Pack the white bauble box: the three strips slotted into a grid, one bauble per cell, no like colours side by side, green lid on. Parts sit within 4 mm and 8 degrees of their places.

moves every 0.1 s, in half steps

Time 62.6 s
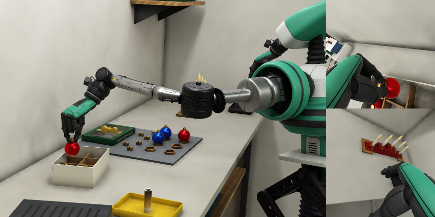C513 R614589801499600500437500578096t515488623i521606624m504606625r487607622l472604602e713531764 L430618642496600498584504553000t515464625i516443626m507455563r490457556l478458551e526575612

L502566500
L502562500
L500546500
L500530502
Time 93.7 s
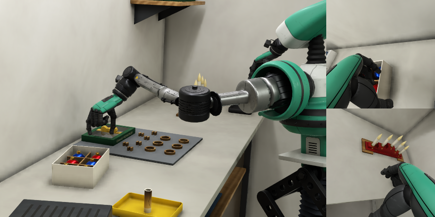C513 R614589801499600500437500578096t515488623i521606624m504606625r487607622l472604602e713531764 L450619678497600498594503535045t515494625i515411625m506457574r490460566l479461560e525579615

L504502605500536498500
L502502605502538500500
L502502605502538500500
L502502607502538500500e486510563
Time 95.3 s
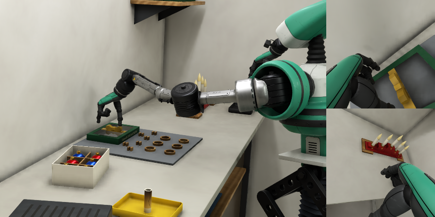C513 R614590801499600500437500578096t515488623i521606624m504606625r487607622l472604602e713531764 L451630747501600500592499462056t515502625i515405626m506457574r490460566l479461560e523587667

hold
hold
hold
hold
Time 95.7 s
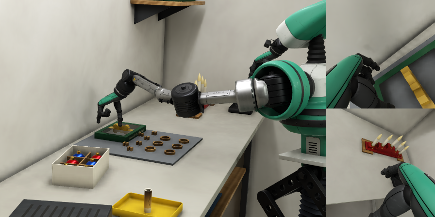C513 R614589801499600500437500578096t515488623i521606624m504606625r487607622l472604602e713531764 L451630747500600500592500462056t515502625i515405626m506457574r490460566l479461560e523588667

L514500512
L528500524
L542500535
L545500539498500502500e504500513
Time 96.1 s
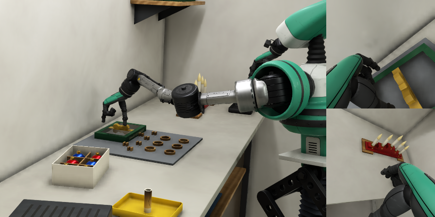C513 R614589801499600500437500578096t515488623i521606624m504606625r487607622l472604602e713531764 L456630751500600500592500462056t515502625i515405626m506457574r490460566l479461560e524588668

L543502537e504498513
L533500529
L517498515500498500500
hold
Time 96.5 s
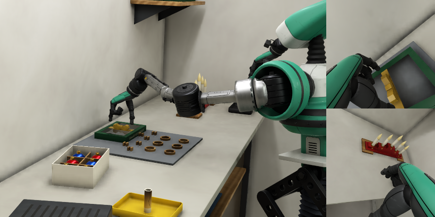C513 R614589801499600500437500578096t515488623i521606624m504606625r487607622l472604602e713531764 L463630757499600500593501463056t515502625i515405626m506457574r490460566l479461560e524588671

L500500500
hold
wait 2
L502510500t500496500i500504500
L502522500502502500500
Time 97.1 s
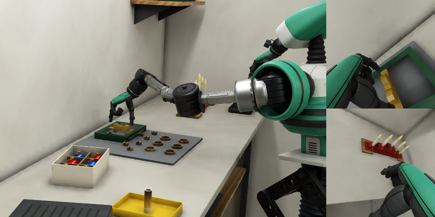C513 R614589801499600500437500578096t515488623i521606624m504606625r487607622l472604602e713531764 L463632757499600500593501463053t515500625i515407626m506457574r490460566l479461560e525588671

L502528500t500496500i500504500
L502524500t500496500i500504500
L502514500t500496500i500504500
Lt500496500i500504500
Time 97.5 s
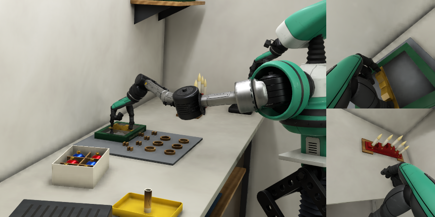C513 R614589801499600500437500578096t515488623i521606624m504606625r487607622l472604602e713531764 L463636757499600500592501462045t515495625i515412625m506457574r490460566l479461560e525591671

Lt500496500i500504500
Lt500500499i500499500
Lt500494500i500507500r500500499l500500499
Lt501486500i501515500m501500497r500500497l500500497
Lt501479499i501521498l501500497
Lm500500497r500500497
Lt501479498i502521498m500500497r500500497l501499497
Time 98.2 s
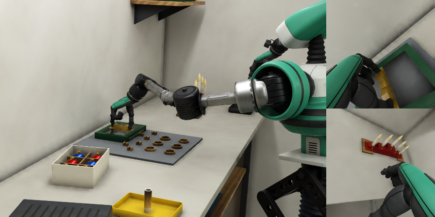C513 R614589801499600500437500578096t515488623i521606624m504606625r487607622l472604602e713531764 L463636757499600500592501462042t515492624i515415625m506457571r490460563l479461557e525591670

Lt501478498m500500497
L500496500m500500497r500500497
L500480500m500500497r500500497l500500498
L500456500
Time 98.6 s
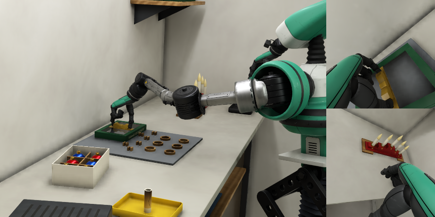C513 R614589801499600500437500578096t515488623i521606624m504606625r487607622l472604602e713531764 L463633757499600500592501462041t515492624i516415626m506457567r491460559l479460554e525590671

L499426494m500500497r499499497l500500498
L497412482
L493428448500496502500
L489458413500494502500t502479498m500499498r500499499l500499499
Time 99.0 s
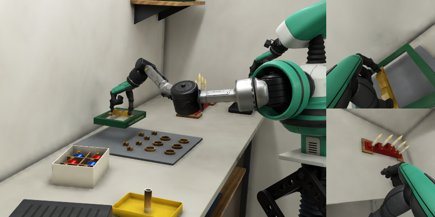C513 R614590801499600500437500578096t515488623i521606624m504606625r487607622l472604602e713531764 L462619750498600501593502464041t515492624i516415626m506457564r490459557l479460552e522586666

L485484389498494500500e478498396
L484494383498494500500e484492393
L486498383498494500500i501521498m500499499r500499499l500499499
L487498385498494500500
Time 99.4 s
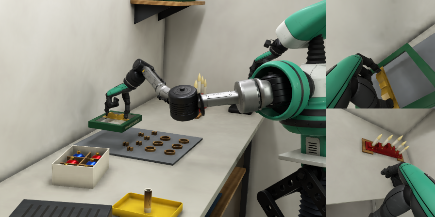C513 R614589801499600500437500578096t515488623i521606624m504606625r487607622l472604602e713531764 L459617727497600500594503467042t515492624i515415625m506455563r490458556l478459551e519585644

L487498385498492502500
L487498385498492502500
L484498383498494500500
L485498385500494500500
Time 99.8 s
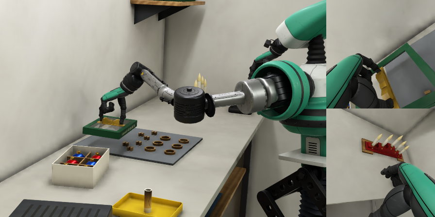C513 R614589801499600500437500578096t515488623i521606624m504606625r487607622l472604602e713531764 L456617703495600499596505472042t515492624i515415625m506455562r490458556l478458551e522582624

L487498385500494500500
L487496385498494502500
L487496385498492502500
L487498387498492500500
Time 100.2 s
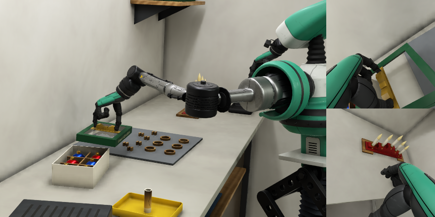C513 R614589801499600500437500578096t515488623i521606624m504606625r487607622l472604602e713531764 L453616679493600498597506477042t515492624i515415625m506455562r490458556l478458551e529574606

L485498387498494500500
L485496387498494502500
L488498391500494502500
L489496400500494502500e542472460
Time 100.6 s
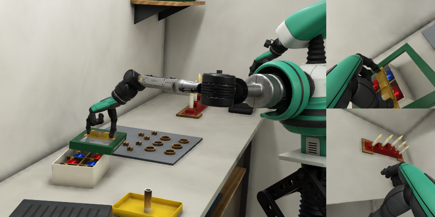C513 R614589801499600500437500578096t515488623i521606624m504606625r487607622l472604602e713531764 L451616657492600498598508481042t515492624i515415625m506455562r490458556l478458551e539564595

L491498422
L493498446500496500500
L495500472
hold
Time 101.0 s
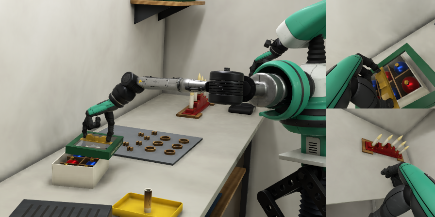C513 R614589801499600500437500578096t515488623i521606624m504606625r487607622l472604602e713531764 L449615647492600497598508483042t515492624i515415625m506455562r490458556l478458551e544561591

L500500502498500500500
hold
hold
L500498500
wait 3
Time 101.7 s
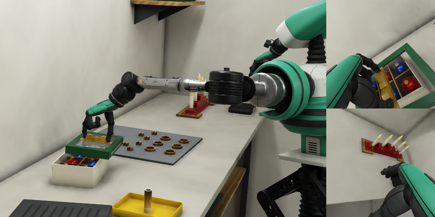C513 R614589801499600500437500578096t515488623i521606624m504606625r487607622l472604602e713531764 L449616647492600497598508483042t515492624i515415625m506455562r490458556l478458551e544561591

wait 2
L491502495
L480506489
L471512483502500502500
L468512481
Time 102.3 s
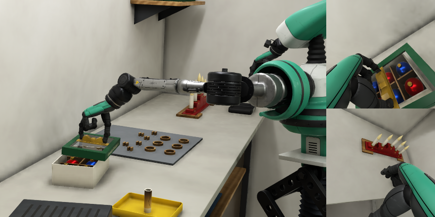C513 R614589801499600500437500578096t515488623i521606624m504606625r487607622l472604602e713531764 L446617645491600497598508483042t515492624i515415625m506455562r490458556l478458551e542562592

L473512484
L478508488
L482504487
L486502488
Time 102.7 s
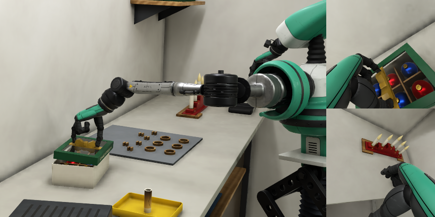C513 R614589801499600500437500578096t515488623i521606624m504606625r487607622l472604602e713531764 L441619643491600498598508483042t515492624i515415625m506455562r490458556l478458551e540564594

L490502491
L493504495
L495510497502502498500
L496518499503502493500
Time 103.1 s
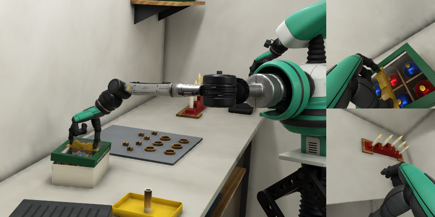C513 R614589801499600500437500578096t515488623i521606624m504606625r487607622l472604602e713531764 L439620641492600498598508483042t515492624i515415625m506455562r490458556l478458551e540564594

L493524497504500489500
L494526499504500487500
L496516499
L500506500
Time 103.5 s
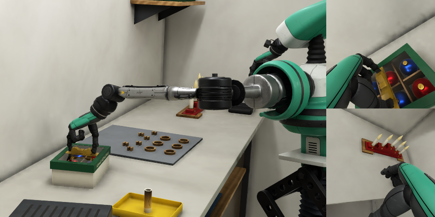C513 R614589801499600500437500578096t515488623i521606624m504606625r487607622l472604602e713531764 L438625641499600501598501482042t515492624i515415625m506455562r490458556l478458551e537567596

hold
hold
Lt501484499i501516499r500499500
L500502500t500495500i500505500r500499500
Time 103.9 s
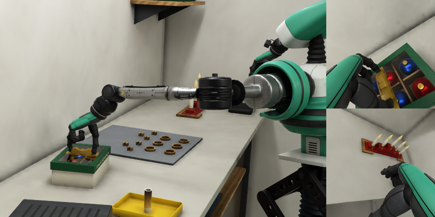C513 R614589801499600500437500578096t515488623i521606624m504606625r487607622l472604602e713531764 L438625641499600501598501482042t515492624i515415625m506455562r490457556l478458551e537567596

Lt500501500i500499500r500501500
L500500500t500501500i500499500r500501500
Lt500502500i500498500
L500496500t500502500i500498500
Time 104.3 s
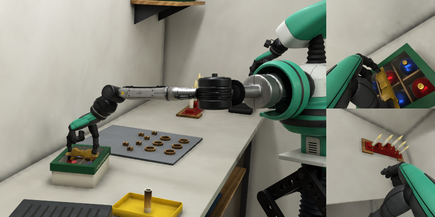C513 R614589801499600500437500578096t515488623i521606624m504606625r487607622l472604602e713531764 L438625641499600501598501482046t515495624i515413625m506455562r490458556l478458551e537567596

L500482500t500505500i500494500m500501502r500500501l500501501
L502464500t500506500i500494500m500501506r500502503
L506442499r500501506l500501504
L514428498i500498500m500500506r500501504
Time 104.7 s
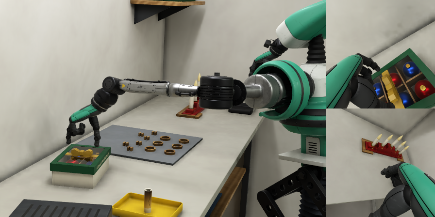C513 R614589801499600500437500578096t515488623i521606624m504606625r487607622l472604602e713531764 L439617641499600501598502483054t515500625i515406625m506456568r490460560l478460553e538566596

L528424495m500500506r500500503l501501506
L543430493r500500502
L551436491m500501504l501501504
L553444491r500500502
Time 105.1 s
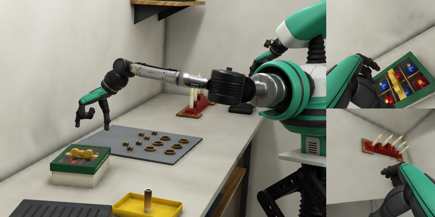C513 R614589801499600500437500578096t515488623i521606624m504606625r487607622l472604602e713531764 L448603639498600500598502483055t515501625i515406625m506457574r490460563l479461559e544561591

L543456493m500500501r500500502
L530470495r500500502
L514484498r500500502
hold
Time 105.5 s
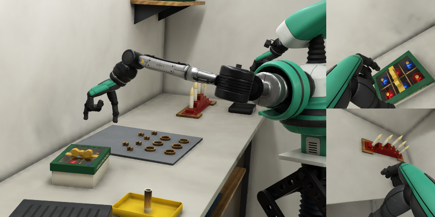C513 R614589801499600500437500578096t515488623i521606624m504606625r487607622l472604602e713531764 L453597639498600500598502482055t515501625i515406625m506456574r490460565l479461559e549558588

hold
hold
hold
hold
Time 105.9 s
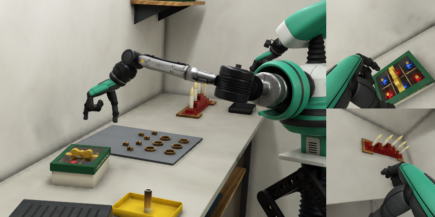C513 R614589801499600500437500578096t515488623i521606624m504606625r487607622l472604602e713531764 L453597639499600501598501482055t515501625i515406625m506456574r490460566l479461559e549558588

hold
hold
hold
hold
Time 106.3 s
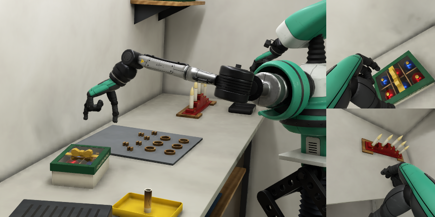C513 R614589801499600500437500578096t515488623i521606624m504606625r487607622l472604602e713531764 L453597639499600501598501482055t515501625i515406625m506456574r490460566l479461559e549558588

done
